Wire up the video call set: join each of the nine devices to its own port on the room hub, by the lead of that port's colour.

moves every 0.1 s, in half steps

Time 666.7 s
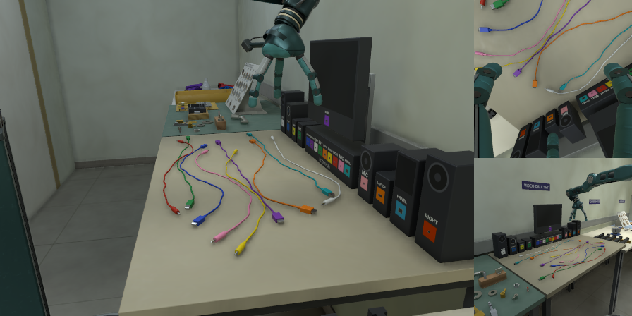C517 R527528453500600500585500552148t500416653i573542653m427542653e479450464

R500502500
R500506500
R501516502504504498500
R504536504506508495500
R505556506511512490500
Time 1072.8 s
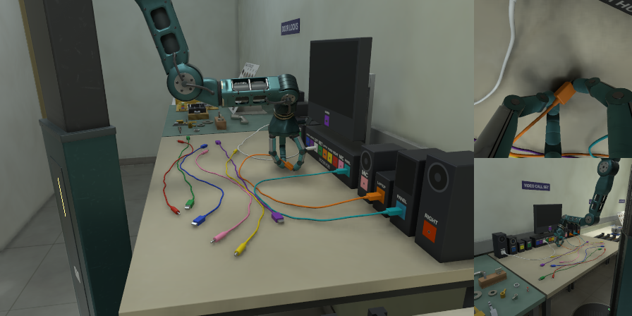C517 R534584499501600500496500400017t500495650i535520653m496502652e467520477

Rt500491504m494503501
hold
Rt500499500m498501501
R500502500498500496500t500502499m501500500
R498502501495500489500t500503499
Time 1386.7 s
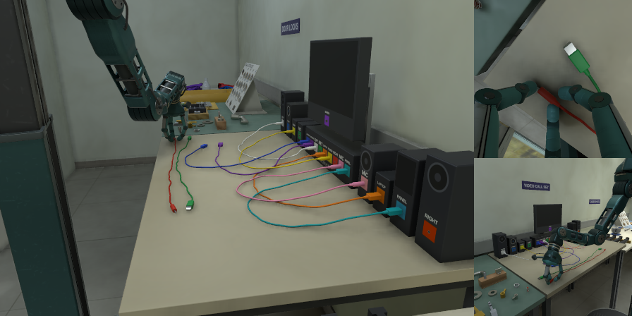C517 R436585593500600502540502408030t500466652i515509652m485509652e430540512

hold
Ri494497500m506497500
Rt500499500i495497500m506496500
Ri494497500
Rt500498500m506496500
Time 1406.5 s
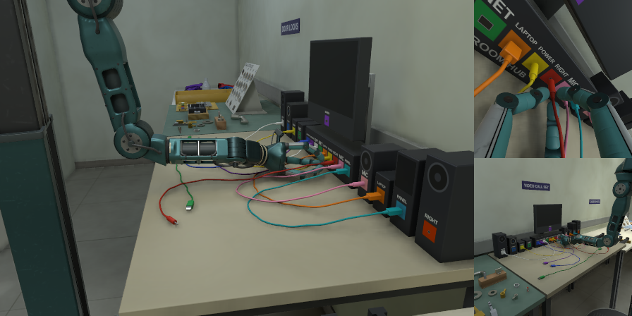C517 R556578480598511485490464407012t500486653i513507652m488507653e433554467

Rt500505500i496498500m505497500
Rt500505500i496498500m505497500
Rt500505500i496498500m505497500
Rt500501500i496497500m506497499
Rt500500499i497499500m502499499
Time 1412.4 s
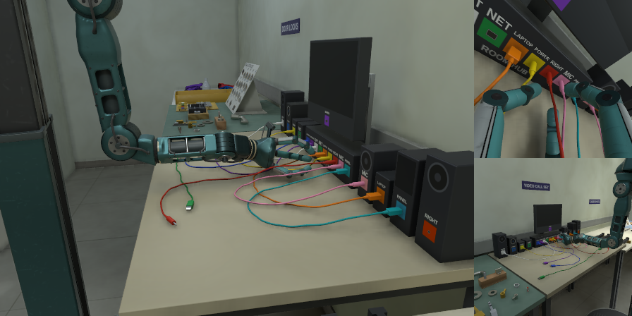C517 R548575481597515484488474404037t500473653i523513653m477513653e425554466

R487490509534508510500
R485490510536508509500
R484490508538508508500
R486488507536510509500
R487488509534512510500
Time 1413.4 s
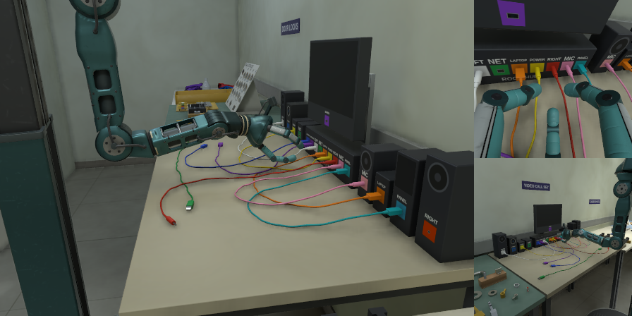C517 R541568487587545480464531412037t500473653i523513653m477514653e421555465

R489486514531520513500
R491486513531520513500
R490488512530520514500
R490486512529520512500
R490486512526518512500
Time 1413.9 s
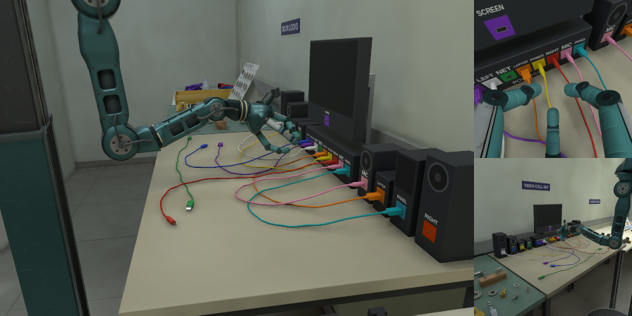C517 R538564490577560480445547431037t500473653i523513653m477514653e424554467

R491490509522516509500
R495494507517512507500
R497496504512508505500
hold
R498502501
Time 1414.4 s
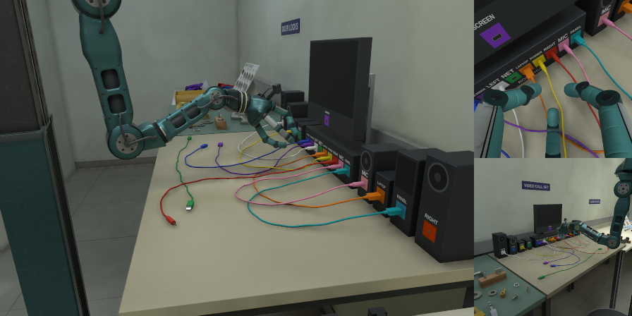C517 R536562492572567481436552443037t500473653i523513653m477514653e426554468

hold
hold
R492504506498496501500t500504500i497499500m503498500
R483504515496492502500t500506500i496497500m505497500
R471506526494486501500t500506500
R461506533492482502500t500506500i495497500m505497500
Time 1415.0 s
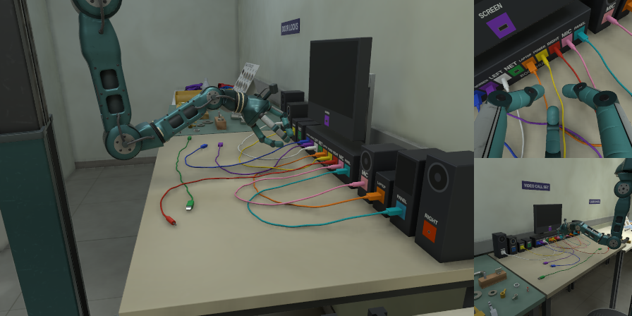C517 R533563495572567484439550439028t500478653i520512653m480511653e424554467

R449506541488476504500t500505500i495497500m505497500
R439506549486472503500t500502499i499499499m502499499
R433510554486468503500t500507497i492496496m508495496
R433510554487466505500t500501500i498499500m501499500
R433508554485466505500
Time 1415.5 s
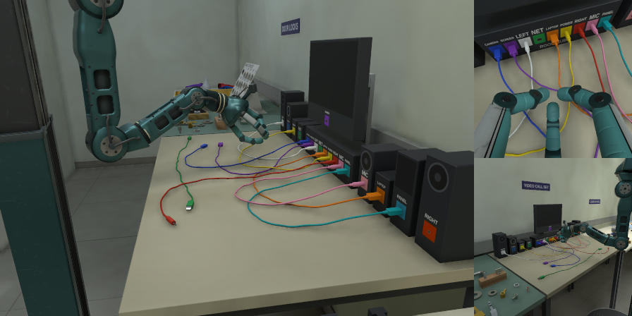C517 R517564508573568494456540420012t500486651i513508651m488507651e416554462

R433508554484466504500
R433510554487466505500
R433510554487466505500
R432508552487466505500
R434508551487466505500
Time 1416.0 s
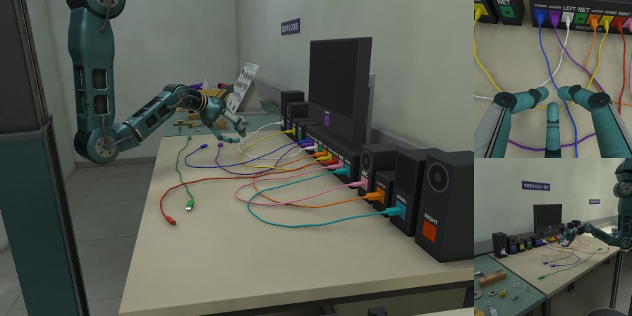C517 R499566522571570507482527405016t500484653i515508652m486508653e413554457

R436508550487466505500
R438510549487466505500
R442508545488468504500
R450506539490472503500
R460506531490478503500
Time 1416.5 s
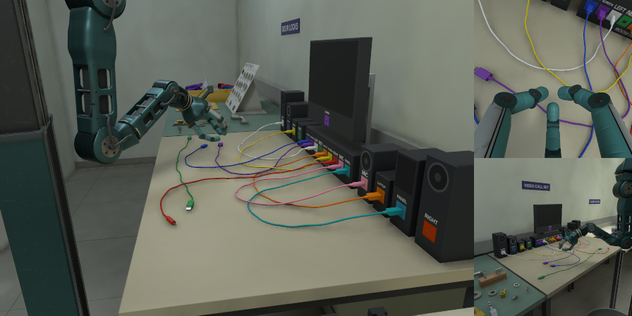C517 R484567534566573518510515402016t500484653i515508652m486508653e414554455

R470506524493484504500
R482504513496490502500
hold
hold
hold
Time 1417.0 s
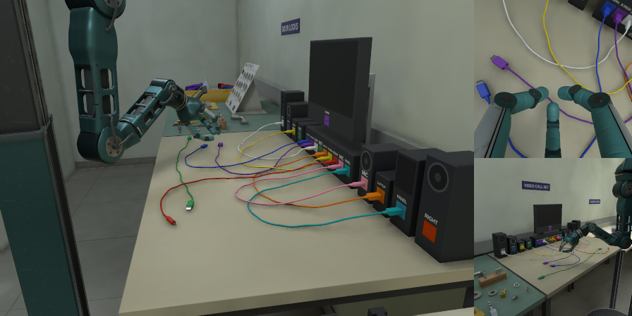C517 R479568538563575521518512402016t500484653i515508652m486508653e416554456

B504500500
B516500500
B532500500
B546500499
R512508505 B553500498
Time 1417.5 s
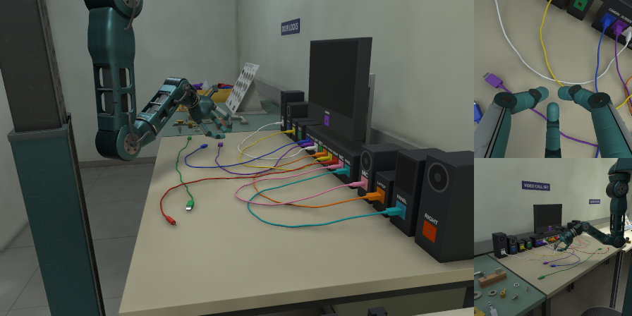C517 R492568543563574521518512402016t500484653i515508652m486508653e426554460

B552500498
B543500498
B529500499
hold
hold
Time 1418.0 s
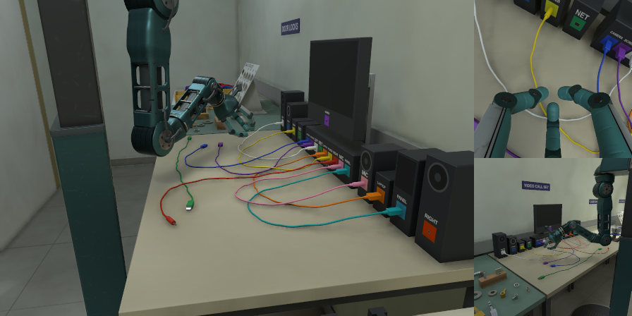C517 R509568549563575520517512402016t500484653i515508652m486508653e444554468

hold
hold
hold
hold
hold
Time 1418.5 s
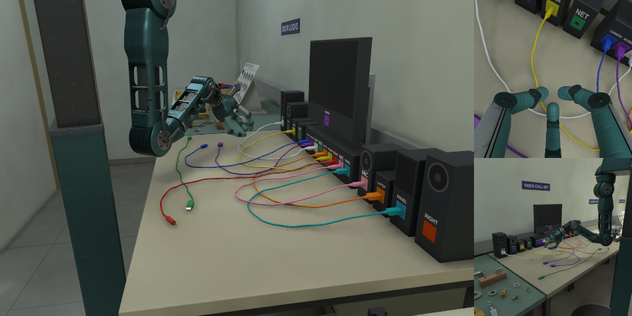C517 R507568549563575521517512402016t500484653i515508652m486508653e443554467

hold
hold
hold
Re498492496
R500504500e496482493
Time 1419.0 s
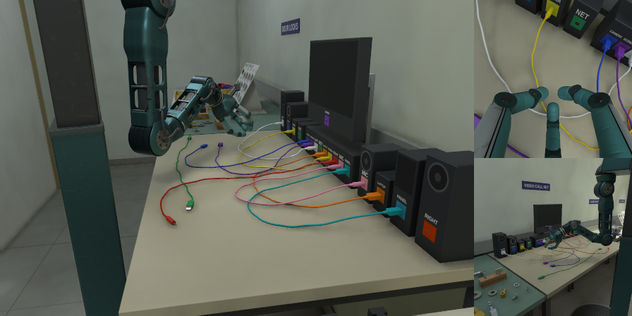C517 R507568549563575521518512402016t500484653i515508652m486508653e443553467

R500504500e495474491
Re495470489
R500504500e495464489
Re494460488
Re495456489
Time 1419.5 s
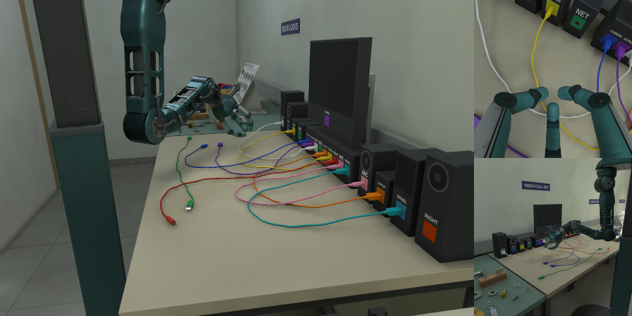C517 R507568549563575521518512402016t500484653i515508652m486508653e442545465

Re495456491
Re496456493
R499502498e496460493
Re497464495
Re498470496
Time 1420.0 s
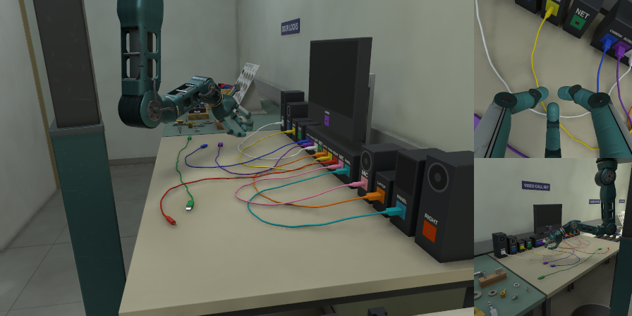C517 R507568549563575521518512402016t500484653i515508652m486508653e441534463

Re499476498
R500500500
hold
hold
hold
R495502507498494501500
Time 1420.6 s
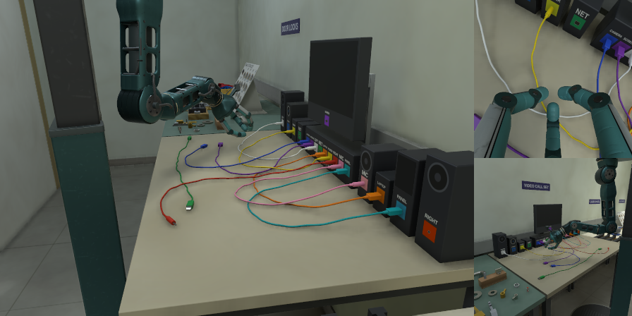C517 R507568549563575521518512402016t500484653i515508652m486508653e441531463

R487502513494488501500
R479504520489482501500
R474504524487478502500
R469504527487472502500
R466502531486468503500
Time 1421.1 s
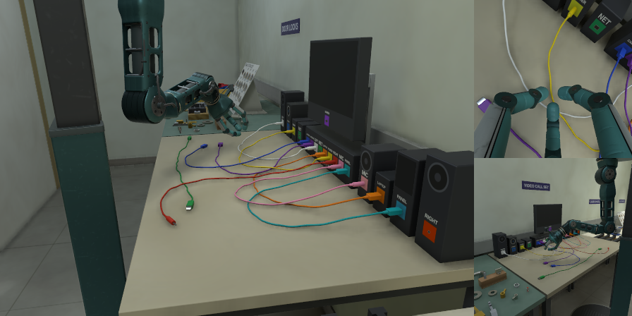C517 R501569554559577525534504406016t500484653i515508652m486508653e443532465

R463502532487466505500
R463502532487466505500
R464504531485466505500
R466504531484466504500
R468504530484466504500
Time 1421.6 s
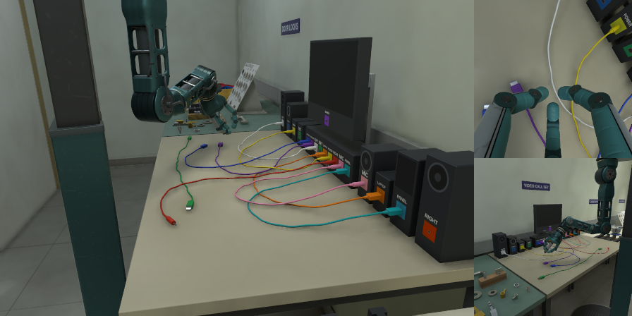C517 R491569563548583530561494421016t500484653i515508652m486508653e447533473

R467504528485466505500
R468504530485466505500
R468504530487466505500
R468506530487466505500
R468508530485466505500
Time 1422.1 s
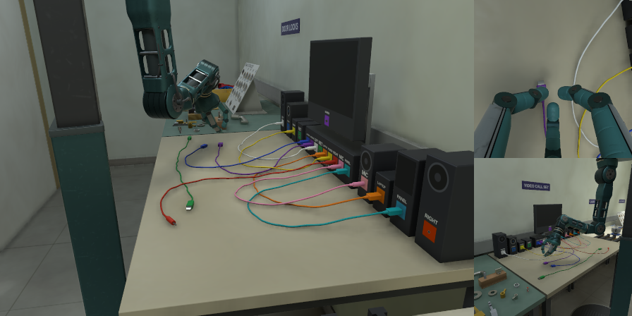C517 R482570570535588532582487445016t500484653i515508652m486508653e451532483

R466508531484466504500
R466506531486466503500
R465506529487466505500
R465508529485466505500
R466508526485464505500
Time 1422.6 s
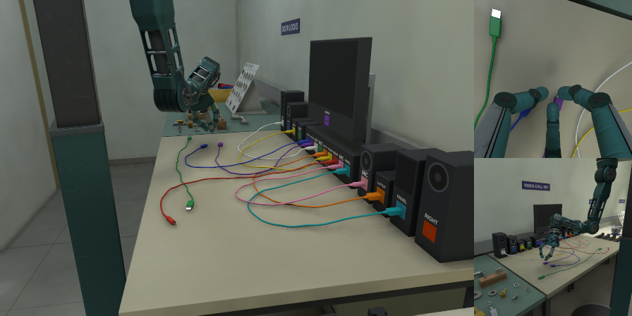C517 R473572578523593529596484475016t500484653i515508652m486508653e456530496

R466508526485464505500
R467508528485466505500
R467510528487466505500
R469512527487466505500
R467512528487466505500
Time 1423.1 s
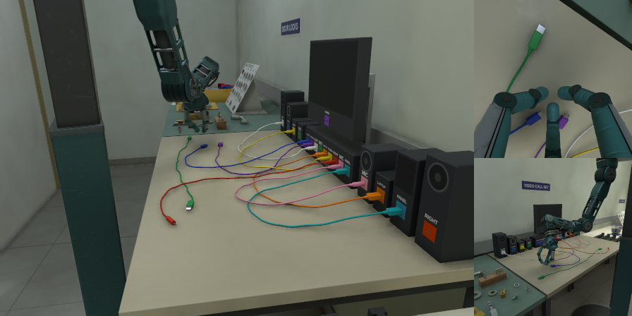C517 R464574585511597521599487508016t500484653i515508652m486508653e458525511

R468514530486466503500
R467516528486466503500
R466518526487466505500
R467518523487468505500
R471516517488472504500
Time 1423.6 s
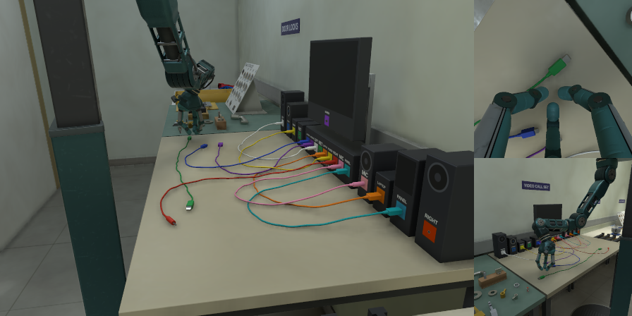C517 R456577591503599512593493537016t500484653i515508652m486508653e458516527

R472512512492476502500
R479510506495482503500
R484506504496488502500
R492504502498494501500
R498502501
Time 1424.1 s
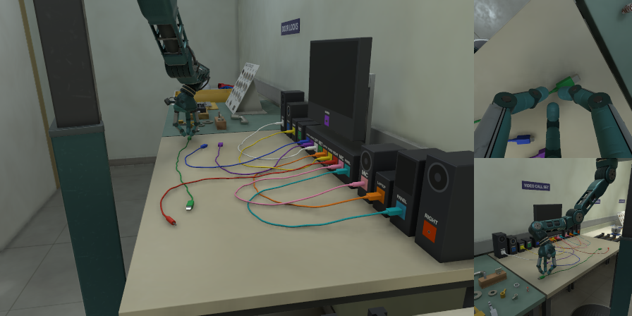C517 R450580593500600506585497553016t500484653i515508652m486508653e456510535

hold
hold
Ri506503499
hold
Ri506504499
Ri508505501
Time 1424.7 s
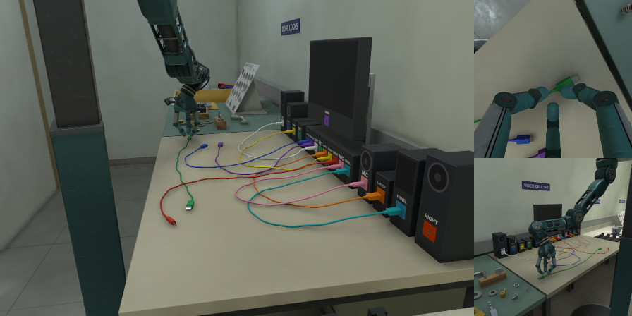C517 R450580593500600506585497553020t500484653i520511651m486508653e456510535

Ri509505501
Ri509505501
Ri509505501
Ri509505500
hold
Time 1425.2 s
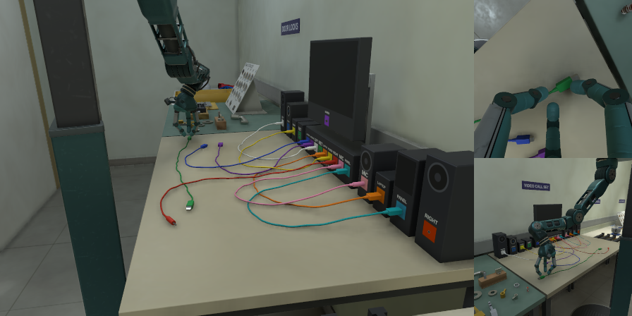C517 R450580593500600506585497552031t500483653i533519653m486508653e456510535

hold
Ri502501500
hold
R501504502500498500500
R504514504507496501500
R505522506512494501500
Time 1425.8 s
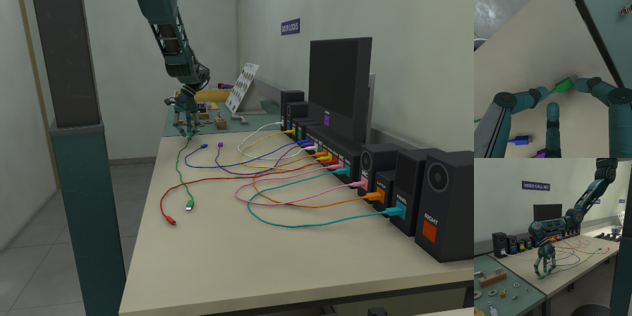C517 R450580594500600506585497553034t500483653i537521652m486508653e456510535

R504524503509496500500
R503518501
R502512499
R501508502
R498508501
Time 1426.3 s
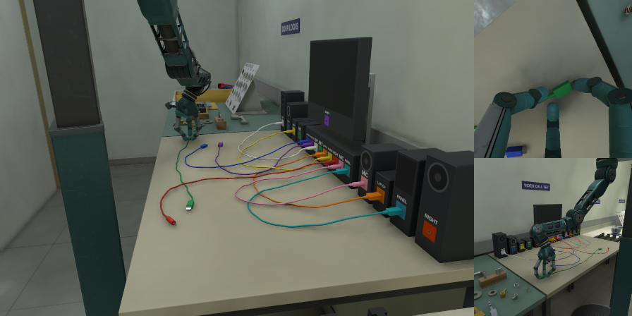C517 R451584594499599512583494555034t500483653i537521652m486508653e457510534

R500506500
hold
hold
R500506500502500499500
R500506500503500501500i499499500
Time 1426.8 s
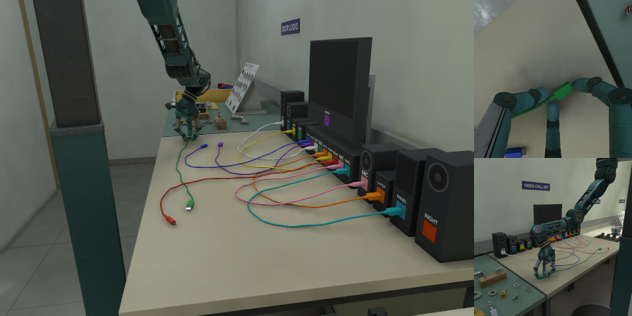C517 R450585595499599512583494555034t500484652i537521652m486508652e457510534

R500506500503500501500
Rt500499500
hold
hold
hold
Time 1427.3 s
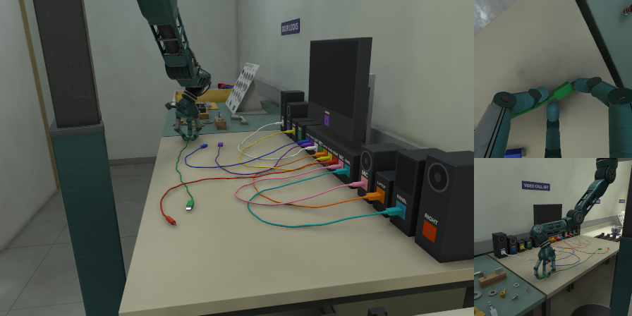C517 R450585595499599513583493555033t500484652i537521653m486508652e457511533

hold
R499506503496500500500
R500504504493500499500e501470529
R500504504493500499500
Ri501500500
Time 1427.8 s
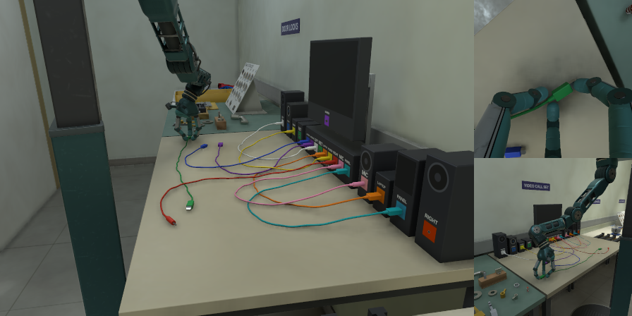C517 R451585595499600509583495555033t500483652i536521652m486508652e457507537

hold
Ri502501500
Rt500508500i502501501m506497500
Rt500508501i502501501
Rt500505501m504498500
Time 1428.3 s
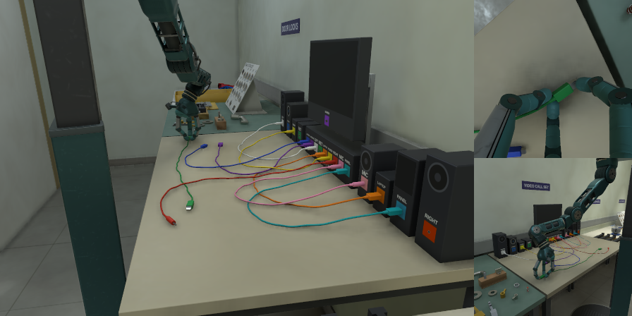C517 R450585595499600509583495555028t500489653i539522653m489506653e457506537

Rt500499502i499499500m499501501
Rt500497502m500500501
Rt500496502
hold
hold
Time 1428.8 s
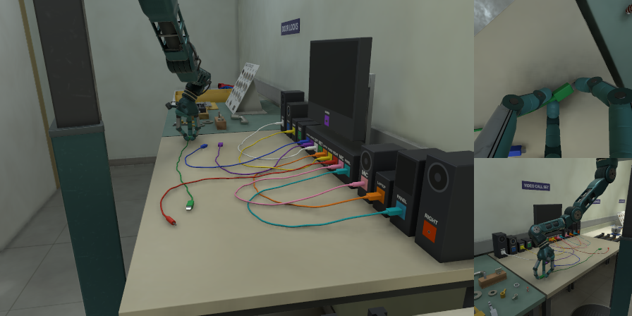C517 R451584595499600509583495555028t500489654i538522653m489506654e457506538

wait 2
Rt500493499i502501500m494503500
hold
Rt500493499m494503500
Rt500492498i502501499m493504501
Rt500490499m493504502
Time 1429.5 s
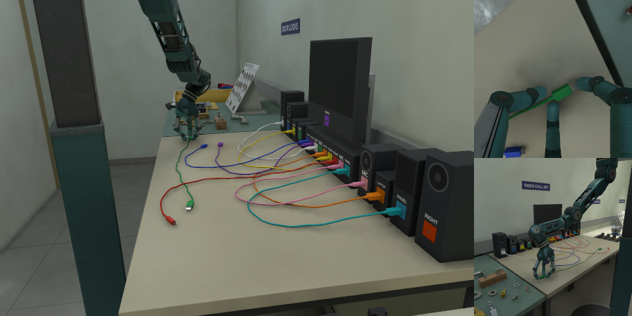C517 R450585595499600509583495555040t500479652i540523652m485509652e457506538

Rt500493501m494503503
Rt500500502m499501502
Rt500504502m503498501
Rt500506501m506497500
Rt500508501m506497500
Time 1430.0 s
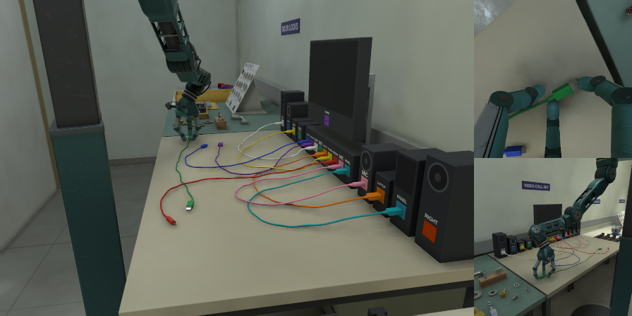C517 R450584595499600509583496555038t500479654i541523652m488507654e457506538

Rt500508501
Rm499501500
Rt500500501m497502500
R502506499t500493500
R503500496t500493498m497501500
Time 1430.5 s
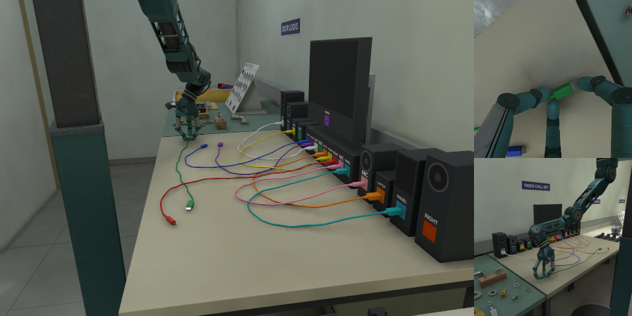C517 R450584595499600509583496555036t500483654i541523652m487507654e457506537

R501496493t500494497
R500492496t500495498
R500494496t500501500
Rt500503501m499501499
Rt500504501
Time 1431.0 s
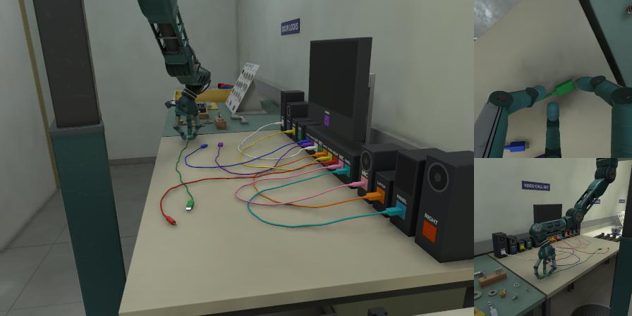C517 R450583594499600509583495555039t500480652i541523652m486508653e457509535

hold
hold
R498504501500506500500t500501500
R498508501500512500500
R498510501500510500500
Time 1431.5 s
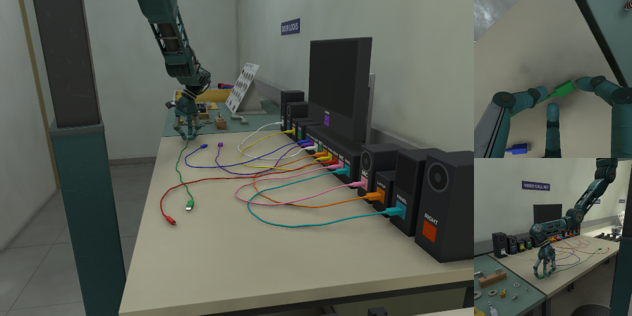C517 R450583594500600509586495552038t500482653i541523652m485509653e457509534

R500510500
R501508502500502500500
R501506502i499500501
R500504500
Ri498499501
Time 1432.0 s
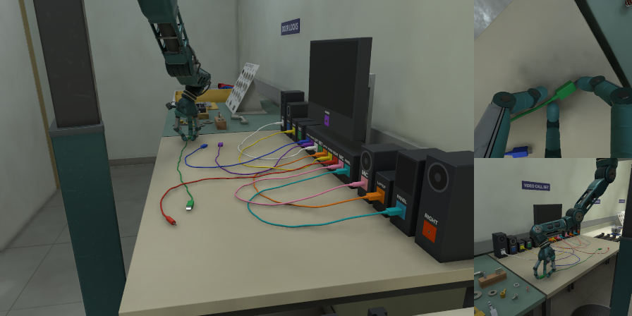C517 R450585594500600509587495549038t500482653i541523653m485509653e457509535

hold
Ri498499500
Rt500505500m506497501
Rm506497500
Rt500507499i499499499m506497500
Rt500503500m506497500
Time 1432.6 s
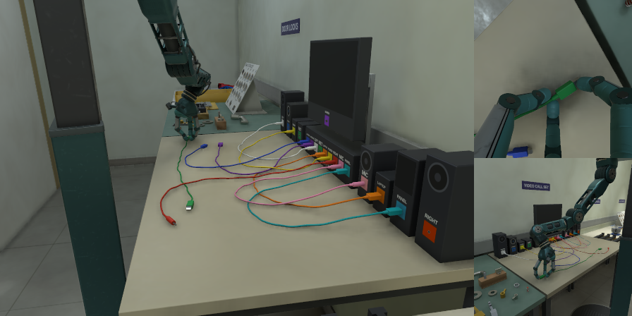C517 R450585594500600509587495549029t500489652i540523652m491505653e457509534

R500504500t500501500i499499498m505497499
Rt500499500m505497498
Ri499500500m505497497
Ri500500501m505497496
Ri500500502m505497496
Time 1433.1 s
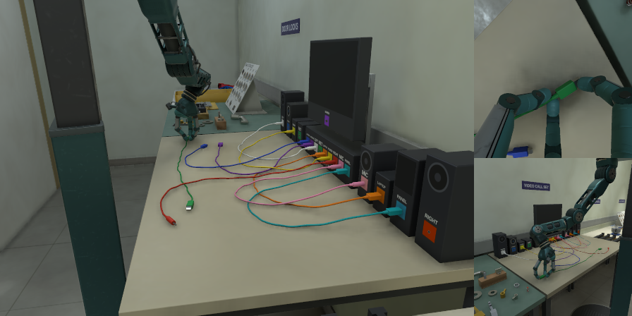C517 R450585594500600509587495549028t500488652i541523652m494504652e457509535

Ri498499502
Ri498499502m503498497
hold
hold
hold
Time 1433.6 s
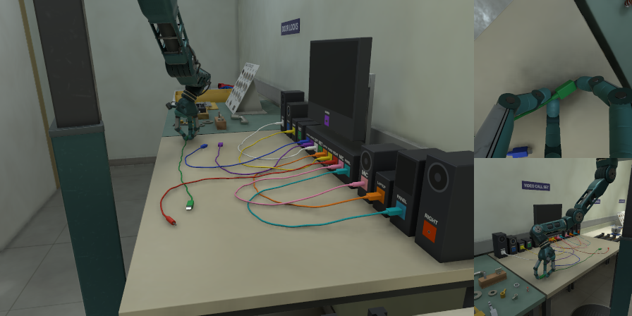C517 R450584594500600510587495549026t500487653i540523654m495503650e457509534

R499504498506500499500
R501504497515500499500
R500504496525500501500
R502502495531500500500i501500498m497502503
R501504493534500501500t500501500m497502503
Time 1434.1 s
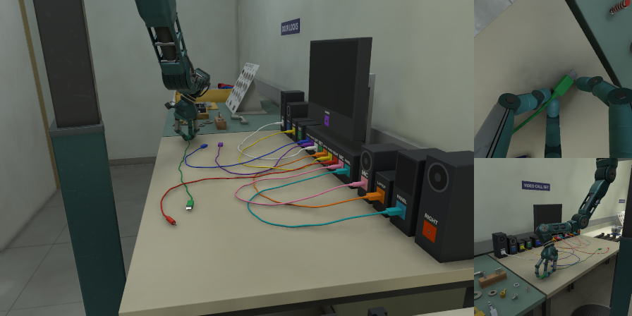C517 R450584594500596528587486548026t500488652i539523653m494503651e456518523

R499504494536500500500
R500504496536500500500
R500504496535500498500t500499501
R500506496535500498500t500497501
R502506495536500500500t500496501
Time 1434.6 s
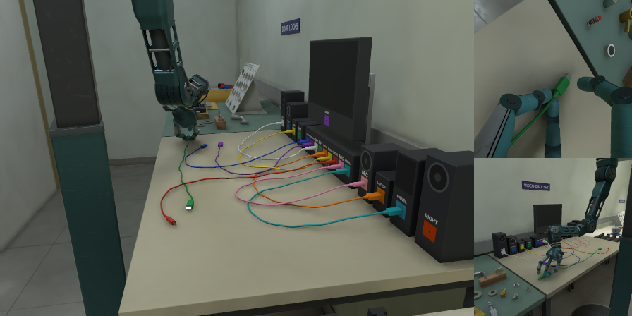C517 R450584593500582557587472541027t500489652i540523652m493504652e454527505

R502506495536500500500t500495501
R500506496536500500500t500495502
R500508496536500500500
R500508496536500500500
R500508496535500498500t500498502
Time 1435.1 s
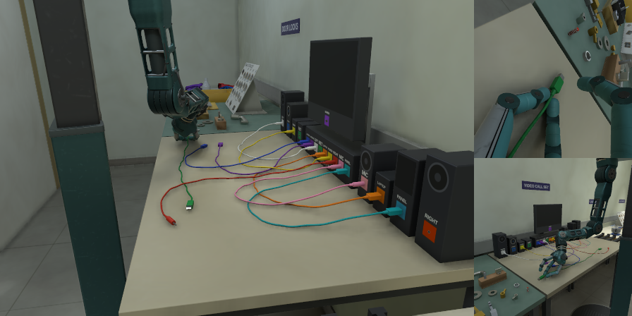C517 R450584593500560580587460530029t500486653i540523652m493504652e452531490

R501508497533500499500t500500501
R501508497530500501500t500502500
R502508499525500501500t500503499
R500506500515500499500t500504498
R500504500t500504497
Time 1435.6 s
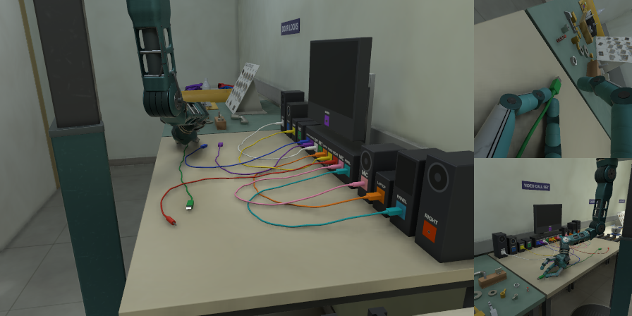C517 R450584592500543591587455521028t500488653i540523652m493504652e450532483

Rt500503498
Rt500500499
Rt500499500
Ri492495501m499501500
Ri495497503m501500500
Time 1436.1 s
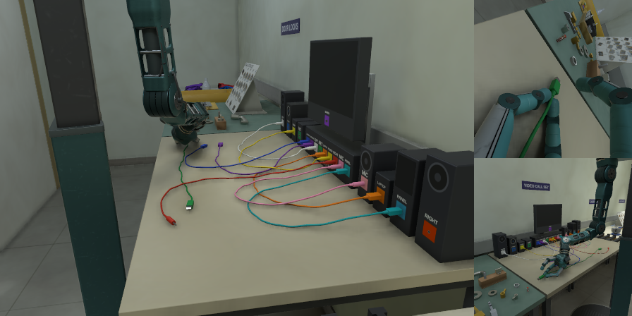C517 R450584592500542591587455521027t500488652i539522652m492504652e450532483

Ri495497502
Ri495497502
Ri494497502m502499500
Ri494497502
Ri494496501
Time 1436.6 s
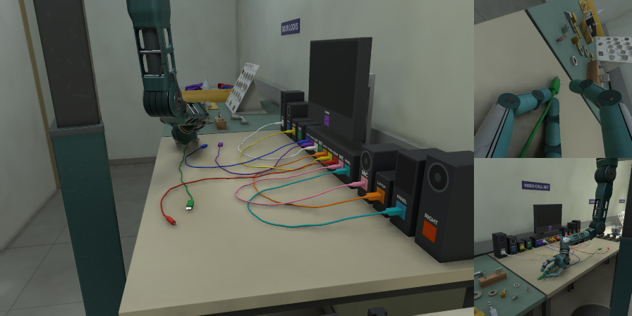C517 R450584592500542591587455521020t500488652i530517657m493504653e450532483

Ri492496500m500500499
Ri491495499
Ri491495499
Ri491495498
Ri491495498
